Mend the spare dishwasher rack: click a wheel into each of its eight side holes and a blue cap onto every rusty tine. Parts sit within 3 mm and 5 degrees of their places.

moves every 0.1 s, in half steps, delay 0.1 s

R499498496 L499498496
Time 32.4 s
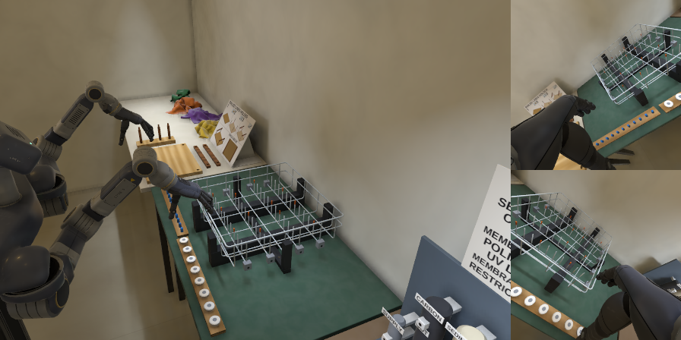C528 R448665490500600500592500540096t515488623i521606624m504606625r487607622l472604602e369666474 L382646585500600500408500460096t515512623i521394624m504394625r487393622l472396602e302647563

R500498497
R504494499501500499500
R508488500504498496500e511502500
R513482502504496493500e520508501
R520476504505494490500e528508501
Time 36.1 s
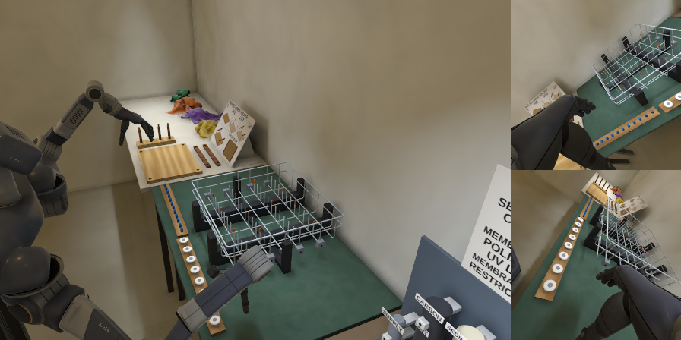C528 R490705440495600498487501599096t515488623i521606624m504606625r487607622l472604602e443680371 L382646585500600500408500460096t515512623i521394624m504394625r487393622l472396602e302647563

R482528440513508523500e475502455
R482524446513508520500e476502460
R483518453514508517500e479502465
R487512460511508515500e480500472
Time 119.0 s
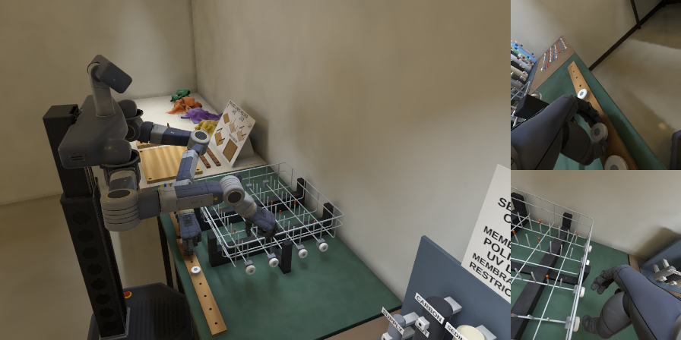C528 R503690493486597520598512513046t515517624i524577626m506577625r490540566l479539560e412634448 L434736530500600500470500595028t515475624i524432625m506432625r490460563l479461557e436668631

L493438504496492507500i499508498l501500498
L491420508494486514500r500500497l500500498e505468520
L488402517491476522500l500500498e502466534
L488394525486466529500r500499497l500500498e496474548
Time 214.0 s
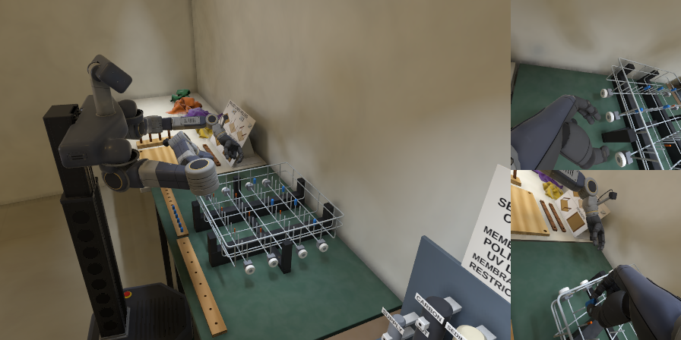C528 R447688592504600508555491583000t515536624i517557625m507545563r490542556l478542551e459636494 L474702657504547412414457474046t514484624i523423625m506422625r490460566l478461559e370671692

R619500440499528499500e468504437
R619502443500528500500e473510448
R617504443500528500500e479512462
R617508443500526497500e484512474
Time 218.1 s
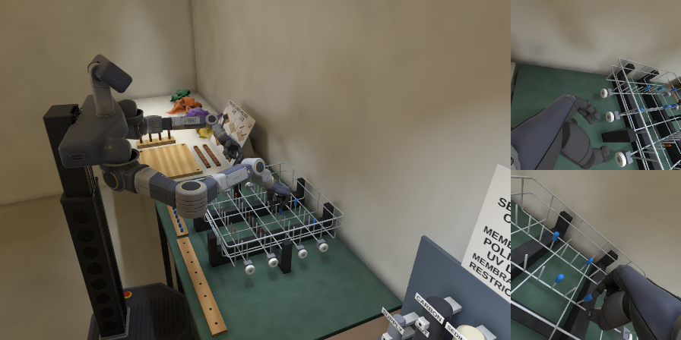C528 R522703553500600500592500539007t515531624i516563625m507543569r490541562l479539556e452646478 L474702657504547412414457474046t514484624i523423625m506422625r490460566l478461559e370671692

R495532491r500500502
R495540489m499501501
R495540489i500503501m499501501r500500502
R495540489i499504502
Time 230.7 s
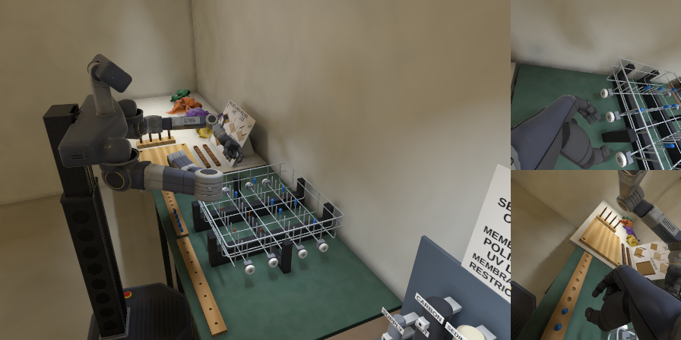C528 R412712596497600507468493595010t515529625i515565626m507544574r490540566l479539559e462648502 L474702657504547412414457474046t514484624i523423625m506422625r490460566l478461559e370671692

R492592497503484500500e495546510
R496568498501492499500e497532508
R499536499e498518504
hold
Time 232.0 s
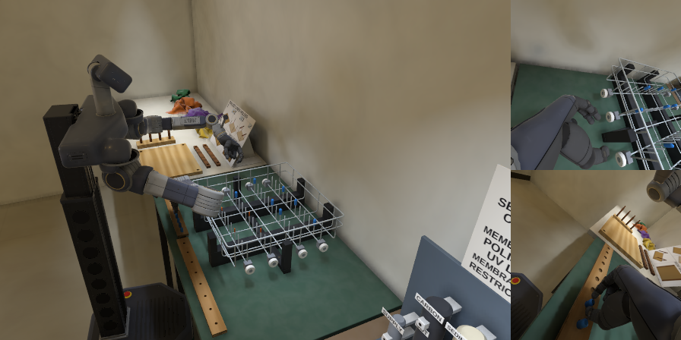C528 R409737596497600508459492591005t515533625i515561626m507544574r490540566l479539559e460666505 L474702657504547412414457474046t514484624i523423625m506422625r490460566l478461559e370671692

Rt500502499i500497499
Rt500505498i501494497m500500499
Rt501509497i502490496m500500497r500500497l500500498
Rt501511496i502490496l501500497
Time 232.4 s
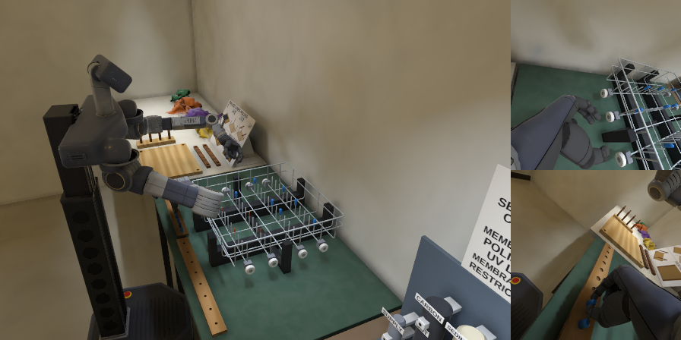C528 R409738596497600508459492591001t515534625i516558626m507544574r490540566l479539559e460667505 L474702657504547412414457474046t514484624i523423625m506422625r490460566l478461559e370671692

R499496499i501490497m500500497
R500478497m500500497r499500497l501501497
R500454497m500500497
R503432494500502500500m500500497r500500497l500500498
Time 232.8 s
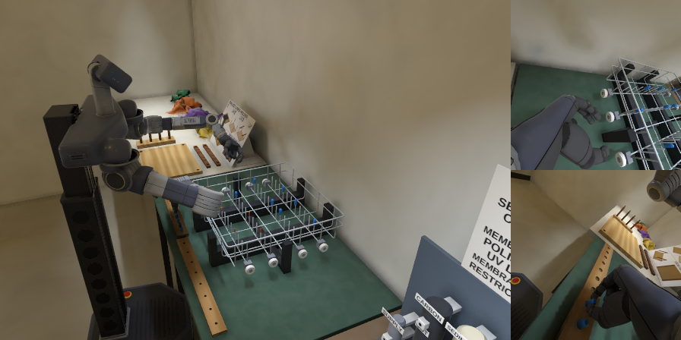C528 R410734596497600508459492591000t516536624i516557626m507544570r490540562l479539556e460663504 L474702657504547412414457474046t514484624i523423625m506422625r490460566l478461559e370671692

R509414492t500509498m500500497r500501497l500500498e510430485
R517398486500504500500e505414476
R526386484500506500500m500500497r500501497l500501498e496410463 Le503500500
R539384477500506500500
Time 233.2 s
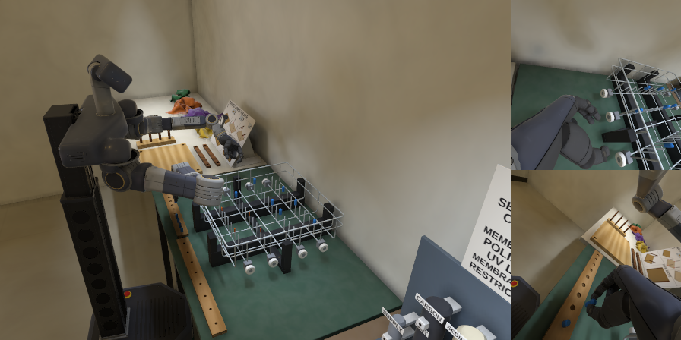C528 R412717595497600508460491591000t515536624i516557626m507544567r490541559l479540553e461651501 L474702657504547412414457474046t514484624i523423625m506422625r490460566l478461559e370671692

R552388468500506500500m500500497r500501498l500501498
R575408457499506501500
R597432448499508501500
R610456441501508501500m500501499r499501499l500501499e457526422
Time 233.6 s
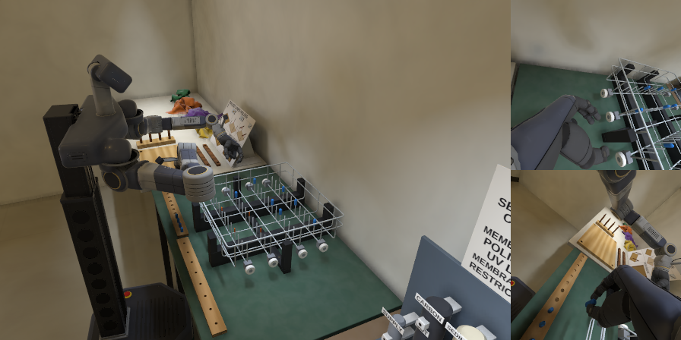C528 R424694588498600508465492593000t515536624i516557626m507544564r490542557l478541551e456639486 L474702657504547412414457474046t514484624i523423625m506422625r490460566l478461559e370671692

R617476437501508501500e460528436
R618490436500508500500e466530452
R618500436500506500500e476532468
R617508437500506500500e486526485
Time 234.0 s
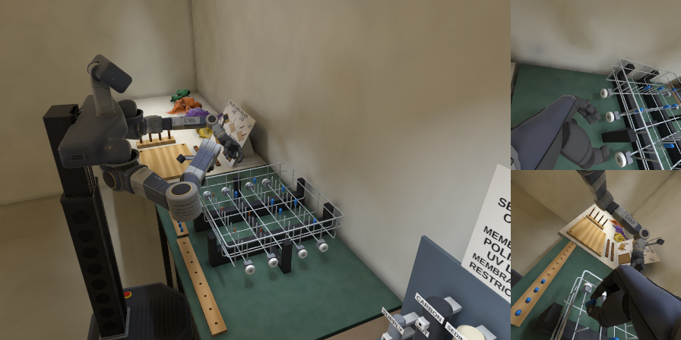C528 R449687575498600509471491595001t515536624i516557626m507545563r490543556l478542550e447645471 L474702657504547412414457474046t514484624i523423625m506422625r490460566l478461559e370671692

R614512440497506500500e496518496
R608518443499506499500e500516500
R599522448499506499500
R587528452499504499500
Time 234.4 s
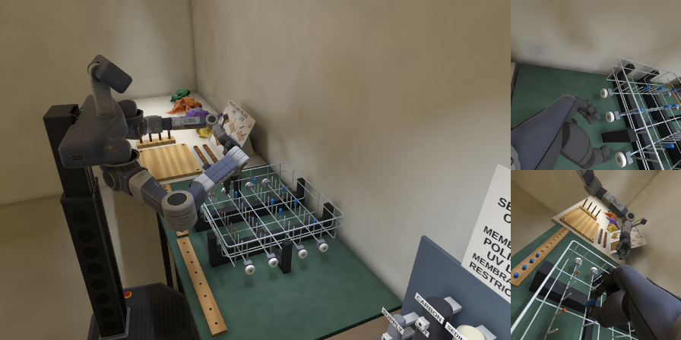C528 R475690562498600509475491596001t515536624i516557626m507545563r490543556l478542550e444650468 L474702657504547412414457474046t514484624i523423625m506422625r490460566l478461559e370672692

R572532460499504499500
R553534469e511510515
R538532479
R519520488
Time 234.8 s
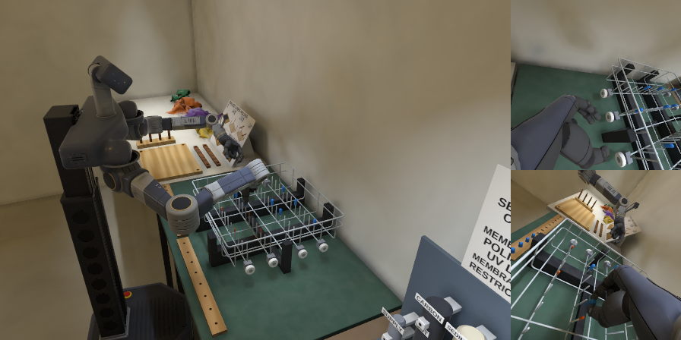C528 R493698552498600509478491597001t515536624i516557626m507545563r490543556l478542550e447655472 L474702656504547412414457474046t514484624i523423625m506422625r490460566l478461559e370672692

R504506496
hold
hold
R497506500499502499500
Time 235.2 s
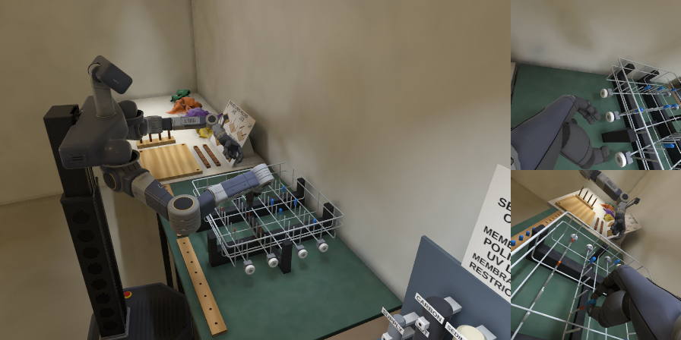C528 R494699551498600508478491597001t515536624i516557626m507545563r490543556l478542550e447655472 L474702657504547412414457474046t514484624i523423625m506422625r490460566l478461559e370672692

R497514500497502497500
R497518500
R497520500
R499526499
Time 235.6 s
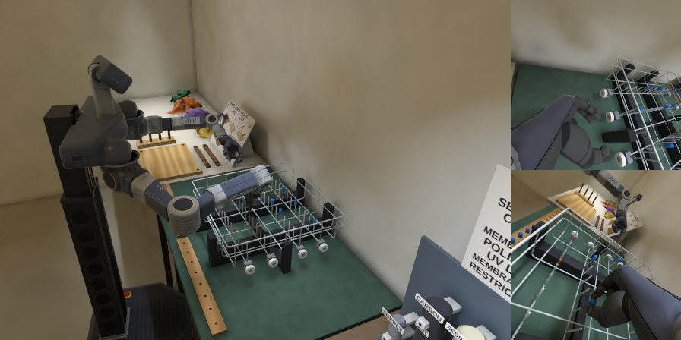C528 R494703551499600507479493597001t515536624i516557626m507545563r490543556l478542550e446657472 L474702657504547412414457474046t514484624i523423625m506422625r490460566l478461559e370672692

R499528499
R497516500
R497504500
hold
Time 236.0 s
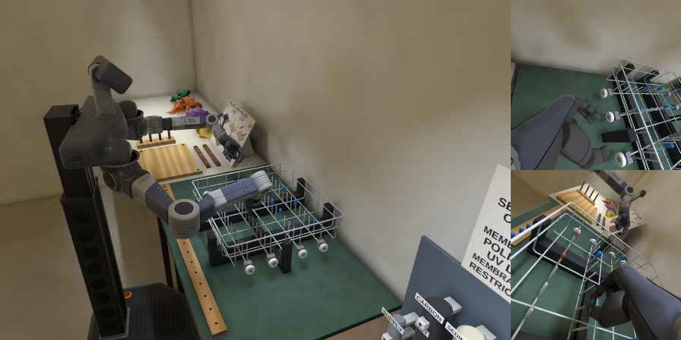C528 R494707551499600507479493597001t515536624i516557626m507545563r490543556l478542550e446660472 L474702657504547412414457474046t514484624i523423625m506422625r490460566l478461559e370672692

hold
R499496499t500507498i501493498
R499494499t500502499i501497499
Rt500499500i500501500
R499496499t500498500i500502500
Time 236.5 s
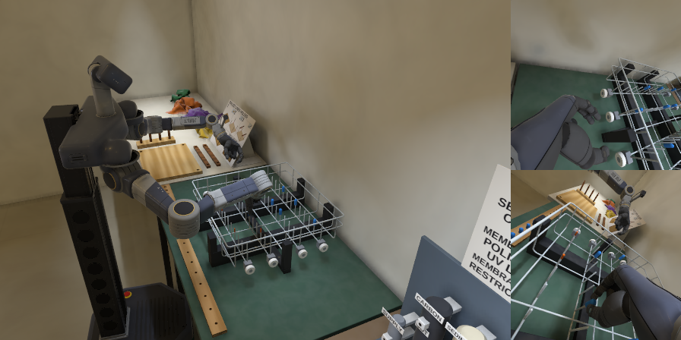C528 R494707551500600507479493597002t515535624i516558626m507545563r490543556l478542550e446659472 L474702657504547412414457474046t514484624i523423625m506422625r490460566l478461559e370672692

R497486497496500498500t500497500i499503500e506478503
R499476496493500498500t500496500i499504500e507472504
R502480487492500500500i499504500m500498503r500500503l500499504e507476504
R504490480492500500500m500497505r500499504l500499503
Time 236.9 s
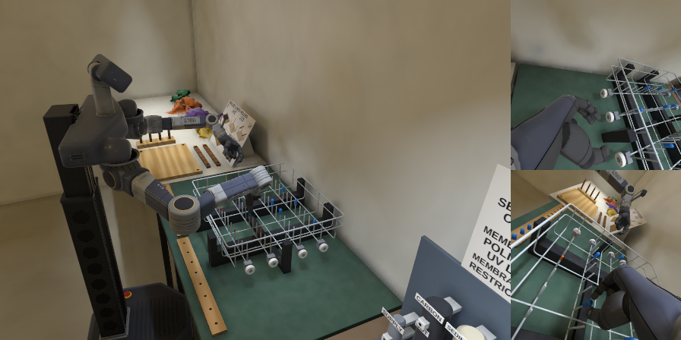C528 R494704551500600504479497598007t515531625i515561626m507545563r490543556l478542551e447656472 L474702657504547412414457474046t514484624i523423625m506422625r490460566l478461559e370671692

R502496485494500500500m499500506r500498507l501498506
R500504492m499500504r500499504l501499502
R500512494r500501504l501498503
R500518494m500500502r500500502l501499503
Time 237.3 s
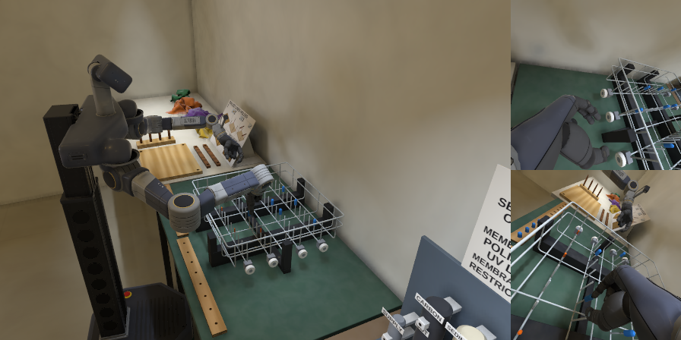C528 R495704548500600500479500598009t515530624i515564626m506544569r490541562l478540556e447654472 L474702657504547412414457474046t514484624i523423625m506422625r490460566l478461559e370671692

R502524493m500500502r500500502
R502530490m500500502
R502530490m500500502r500499501l500500501
Rm500500502r500499501
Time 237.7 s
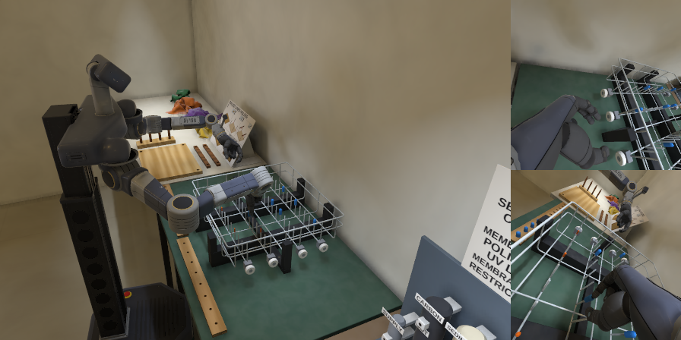C528 R495704548500600502479498598008t515530625i515563625m506543571r490541565l479539559e447656472 L473702657504547412413457474046t514484624i523423625m506422625r490460566l478461559e370671692

Rm500500502
Rm500500502r500500501
R502526490t500499500i500502500
R500510492
R496490496
R483472505496498498500i500501501e497478494
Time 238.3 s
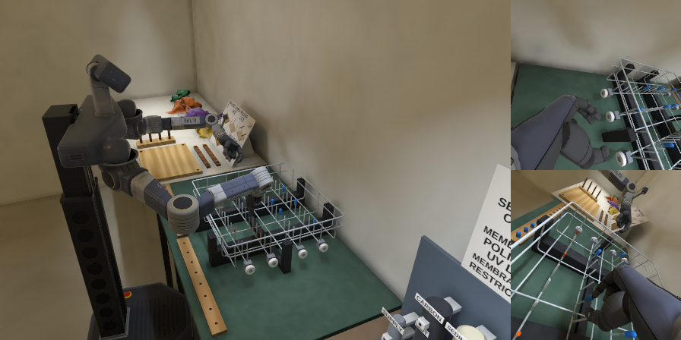C528 R495704548500600502479498598009t515529625i515565625m506543574r490541566l479538559e447656472 L474702657504547412414457474046t514484624i523423625m506422625r490460566l478461559e370671692

R467454514500496497500m500500501e499468493
R447450522501494499500i500499500
R431450529501492499500i500499500
R417456537503490497500
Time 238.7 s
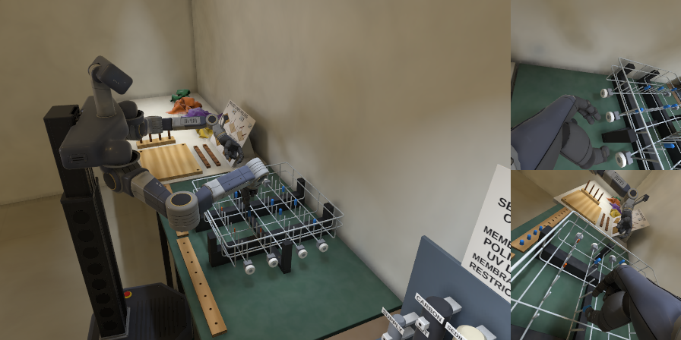C528 R489697551501600501476499597010t515529624i515566626m506543574r490541566l479538559e446651470 L474702656504547412414457474046t514484624i523423625m506422625r490460566l478461559e370672692

R405466545504490496500e492486491
R394474550504488496500e495484491
R385480553507486496500e500488500
R379490555507484496500e508498509
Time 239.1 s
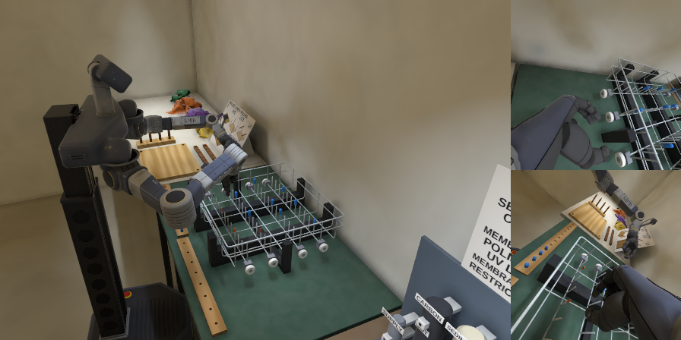C528 R465688563504600504467498594010t515529624i515565626m506543575r490541566l479538559e444646467 L474702657504547412414457474046t514484624i523423625m506422625r490460566l478461559e370671692

R379496555507482496500e515496516
R378508554507482496500e523492530
R379520555507482496500e531492539
R385540553507482496500
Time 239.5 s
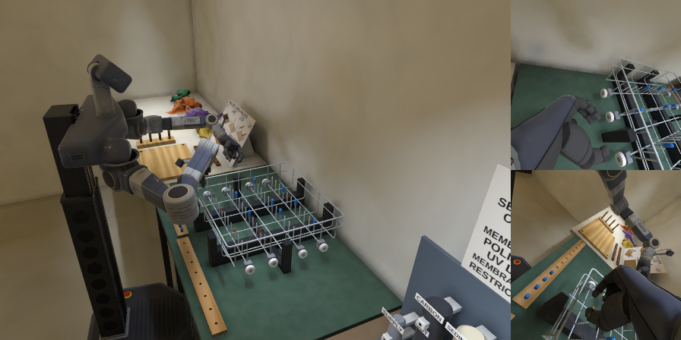C528 R442688574507599509456495590010t515529624i515565626m506543575r490541566l479538559e447645471 L474702657504547412414457474046t514484624i523423625m506422625r490460566l478461559e370671692

R397562547509480495500
R420588537509480495500e533532556 Le503498500
R443610524509482495500e521550549
R461620514507484496500e513566537 Le503506497
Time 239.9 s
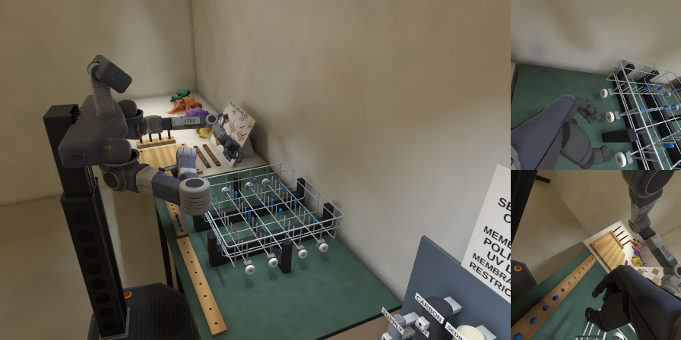C528 R420701585509598515443493582010t515529624i515565626m506543575r490541566l479538559e455647484 L474702657504547412414457474046t514484624i523423625m506422625r490460566l478461559e370671692

R471616510504486496500
R483596505503492497500
R490570501503496497500
R494540497
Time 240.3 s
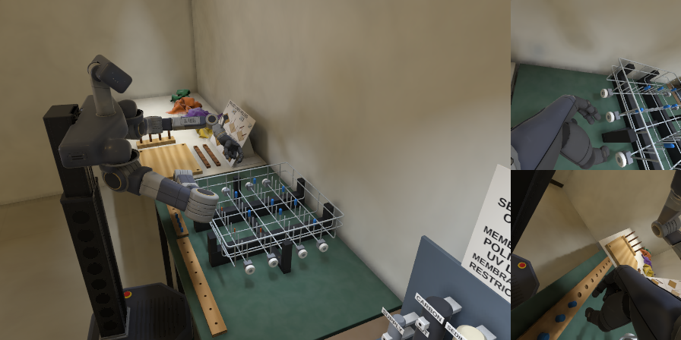C528 R414727588510598520434492575010t515529624i515565626m506543575r490541566l479538559e456664491 L474702657504547412414457474046t514484624i523423625m506422625r490460566l478461559e370672691

R497512497
hold
hold
hold
R496510498
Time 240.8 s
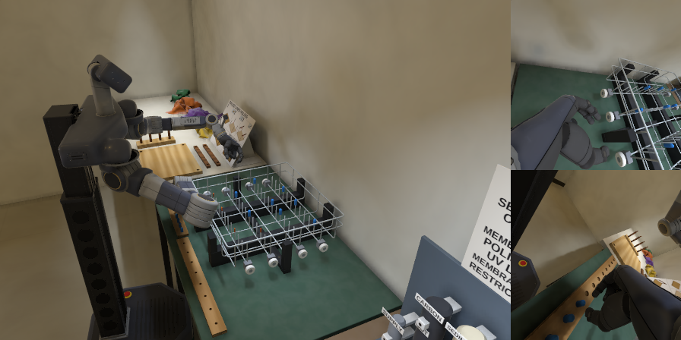C528 R413731588510597520434492575010t515529624i515565626m506543575r490541566l479538559e456665491 L474702657504547412414457474046t514484624i523423625m506422625r490460566l478461559e370672691

R493522498
R493528498
R496526496t500504500i500494500
R499520496t500505500
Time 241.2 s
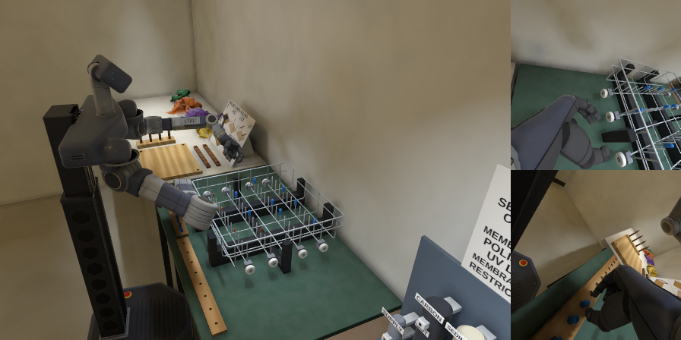C528 R412735588510597520434492575010t515529624i515565626m506543575r490541566l479538559e455668491 L474702657504547412414457474046t514484624i523423625m506422625r490460566l478461559e370672691

R499512499t500505500i501493500
Rt500505500i501493500
R499500499t500505500i501493500
Rt500502499i500496498
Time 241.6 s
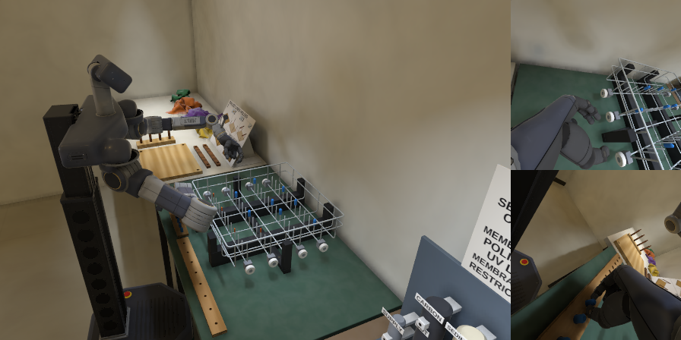C528 R412738588510597520434492575002t515534625i516558626m506543575r490541566l479538559e455670491 L474702657504547412414457474046t514484624i523423625m506422625r490460566l478461559e370672691

Rt500506498i501492497m500500498r500500499l500501499
Rt501511496i502489495m500500497r500500497l501500497
R499496499i502490496m500500497l501501497
R500478497t501512496i502489496m500500497r500500497
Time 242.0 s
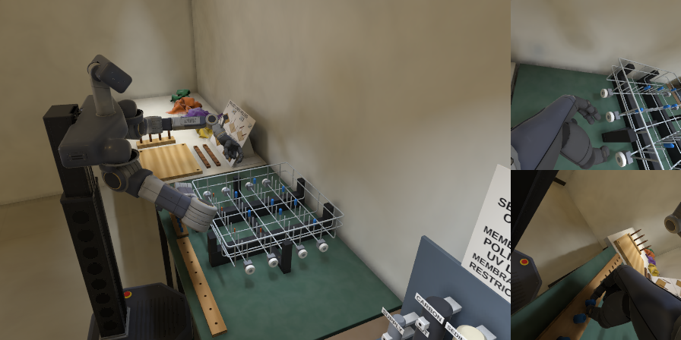C528 R413738588510597520434492575000t515535624i516556626m506543572r490541564l479539557e455669491 L474702657504547412414457474046t514484624i523423625m506422625r490460566l478461559e370672691

R502456496t501511497m500500497r500500497l501501497
R506432492500504500500m500500497e508454488
R512414489500508500500m500500497r500500497e505444476
R522400482500514500500m500500497r500501497l500500498e496438463
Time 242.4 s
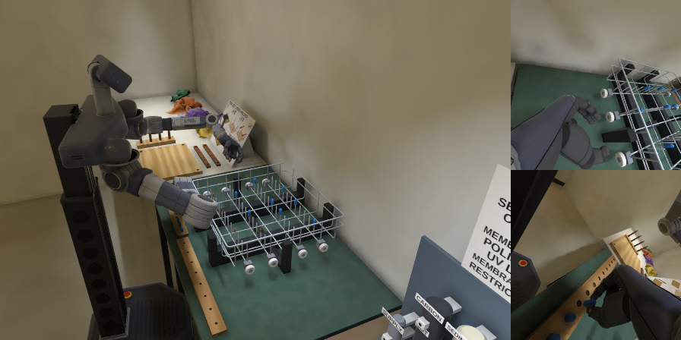C528 R414729587511597520435492576000t515535624i516556626m506543569r490541561l479540555e456664489 L474702657504547412414457474046t514484624i523423625m506422625r490460566l478461559e370672691

R530390477500518500500e488430451
R542388469500522500500m500500497r500501497l500501498e474428437
R555392459500526500500e456440426 Le503496500
R574412447500530500500e438464416 Le503498500
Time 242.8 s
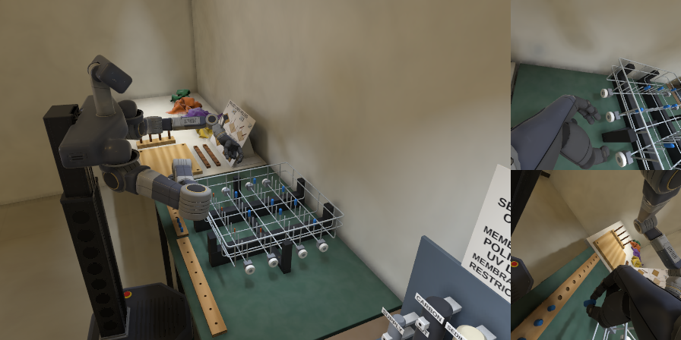C528 R421705583513597518446492584000t515535624i516556626m507544566r490541558l479540552e452649479 L474702657504547412414457474046t514484624i523423625m506422625r490460566l478461559e370672691

R590434438500530500500m500501498r500501499l500501499e428486417
R603452431500528500500e426506427 Le503498500
R609470426500526500500e434514441 Le501498501
R609484426500526500500e445520456
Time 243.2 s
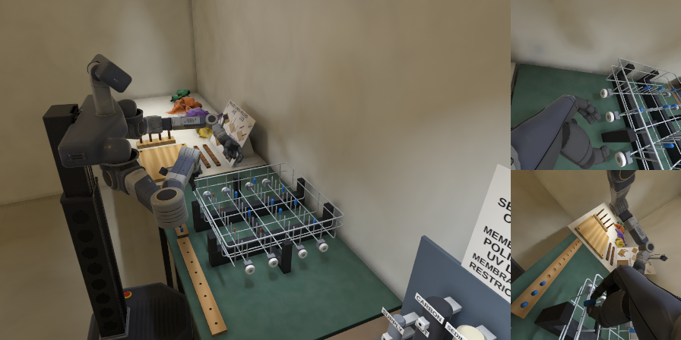C528 R440689569517597515465492593000t515535624i516556626m507544564r490542557l478542551e437644461 L474702657504547412414457474046t514484624i523423625m506422625r490460566l478461559e370671691

R610492427500526500500e459514470
R610500427500524500500e470512479
R607506427499522499500
R606508429499522499500
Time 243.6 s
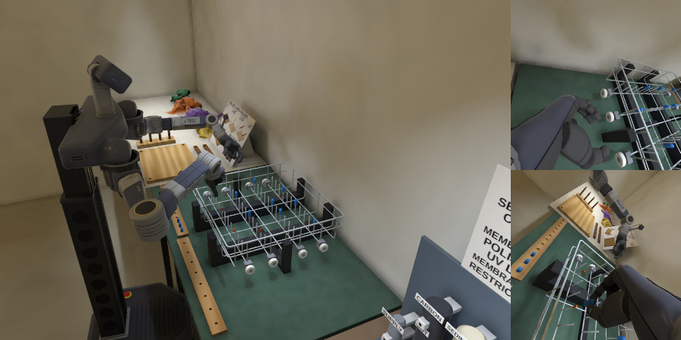C528 R468688551519597512486491599000t515535624i516556626m507545563r490542556l478542551e426649453 L474703656504547412414457474046t514484624i523423625m506422625r490460566l478461559e370672692

R601512430499522499500e499512501
R594520434500520500500e507508504 Le504500496
R587526441500518500500e514508509
R578528449499516499500
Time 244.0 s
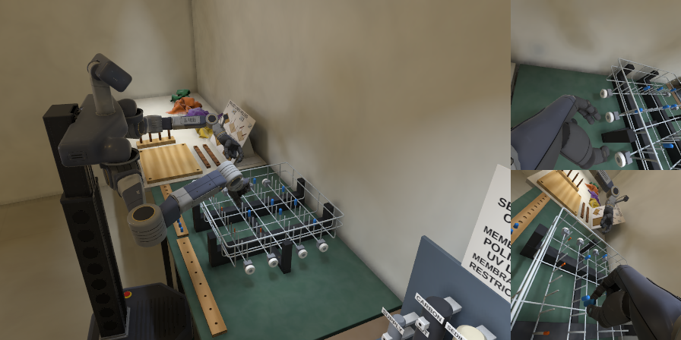C528 R488690537521597509500491600000t515535624i516556626m507545563r490542556l478542551e425651453 L474702657504547412414457474046t514484624i523423625m506422625r490460566l478461559e370671691

R567528457499512499500
R549530465499508499500
R533528474499506499500
R517516486
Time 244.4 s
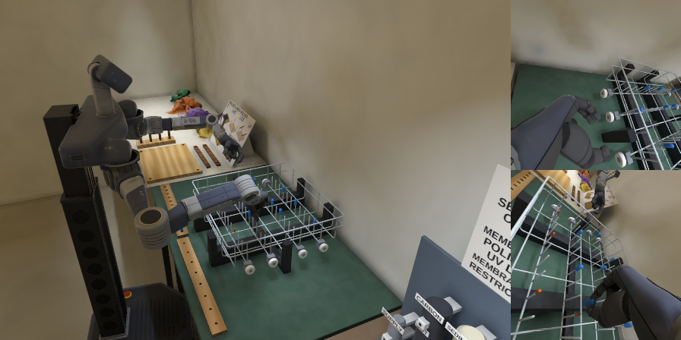C528 R503697527521598507509491599000t515535624i516556626m507545563r490542556l478542551e428656455 L474702656504547412414457474046t514484624i523423625m506422625r490460566l478461559e370672691

hold
R497498500
hold
hold
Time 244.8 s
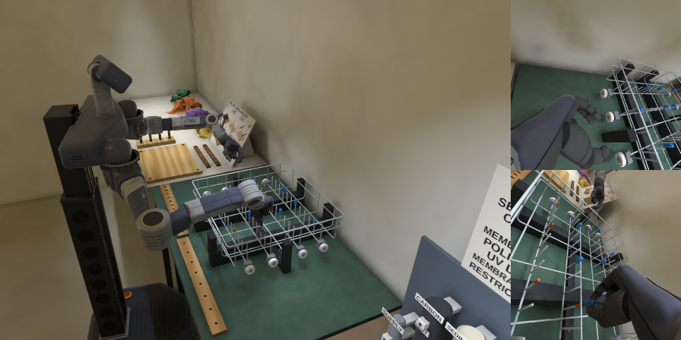C528 R505699525521597506511491599000t515535624i516556626m507545563r490542556l478542551e429657456 L474702656504547412414457474046t514484624i523423625m506422625r490460566l478461559e370672691

hold
R497506500499500499500
R497514500497500497500
R497518500497500497500
R497522500e497506500
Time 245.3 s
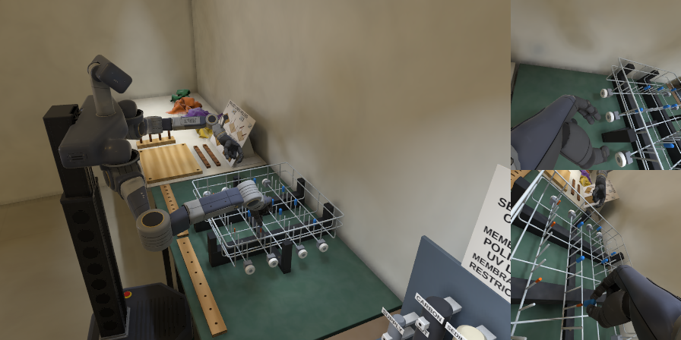C528 R505701525522597505511492599000t515535624i516556626m507545563r490542556l478542551e429658456 L474702656504547412414457474046t514484624i523423625m506422625r490460566l478461559e370672691

R497526500e499508501
R497526500e500512503
R497518500t502511497i501490497r499501499
hold
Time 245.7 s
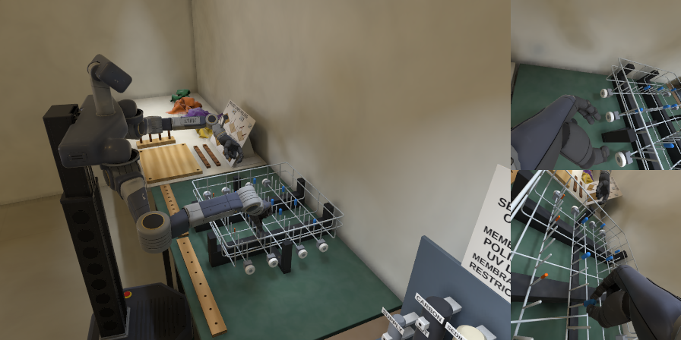C528 R505707525523597504510493599000t515535624i516556626m507545563r490542556l478542551e428660456 L474702656504547412414457474046t514484624i523423625m506422625r490460566l478461559e370672691

hold
hold
R499496499t501508497i501491497
R499494499t500503499i500497499
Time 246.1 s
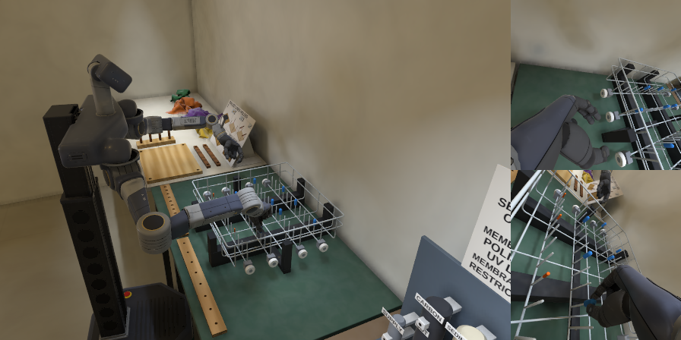C528 R505707525523597504510493599000t516536624i516557626m507545563r490543556l478542551e428660456 L474702656504547412414457474046t514484624i523423625m506422625r490460566l478461559e370672691

Rt500499500i500501500
R497496500500500503500t500498500i500502500
R500486497498500513500t500497500i500503500
R503476494495500524500t500496500i499504500
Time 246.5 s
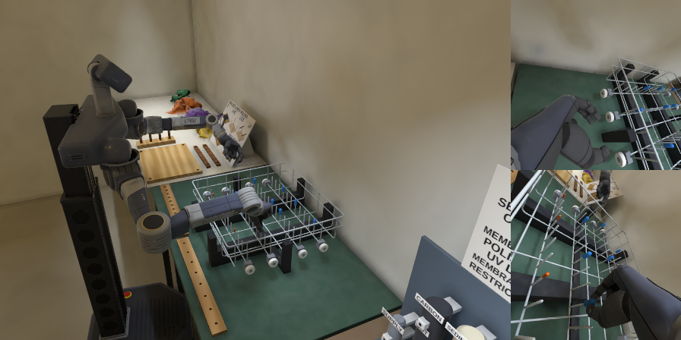C528 R505707525522597504511493599002t516534625i516559626m507545563r490543556l478542551e429660456 L474702656504547412414457474046t514484624i523423625m506422625r490460566l478461559e370672691

R502480487495500530500t500496500i499505499m500500502r500498504l500498504
R502488482493500528500t500498500m500499507r500499503l500499503
R499496484497500517500i500502500m500499505r500498507l501498506
R497502491r500500504l501499504
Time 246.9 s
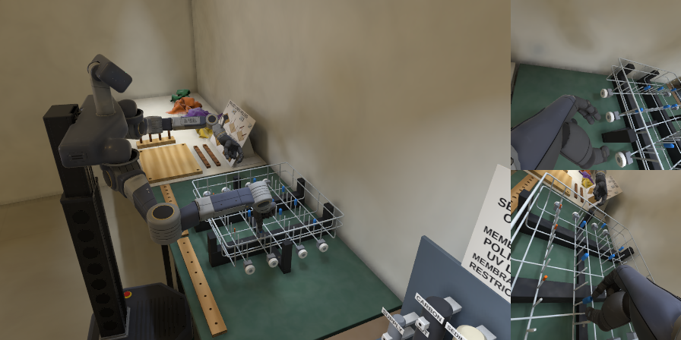C528 R505703522502600500511499599009t515530624i515563625m507544566r490542559l478540553e436654461 L474702657504547412414457474046t514484624i523423625m506422625r490460566l478461559e370672691

R497512494i500499500m500499504r500500504l500500503e501502501
R497520494r500500502l500500502e501506501
R497526494r500500502e503510503
R497534491m500500502
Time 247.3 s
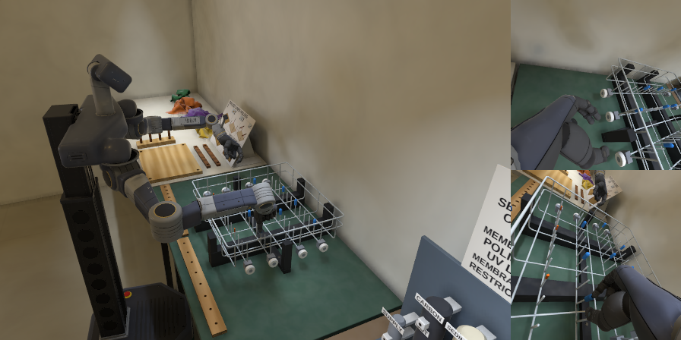C528 R505704522501600501511499599008t515530624i515564625m507542571r490541564l478540558e436654461 L474702657504547412413457474046t514484624i523423625m506422625r490460566l478461559e370672691

R499534490m499501502r500500501l501500501
Rr500499501
hold
Rr500499501
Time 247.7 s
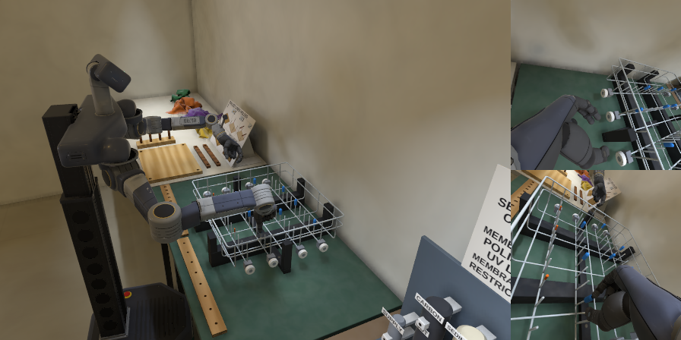C528 R505705522501600503511497599008t515530624i515563625m506543574r490541565l479539559e436655461 L473702657504547412413457474046t514484624i523423625m506422625r490460566l478461559e370672691

R498528489t500499500i500502501
R497510491
R496490496i500502501
R484474507496496501500
R468458519499494499500e492476491
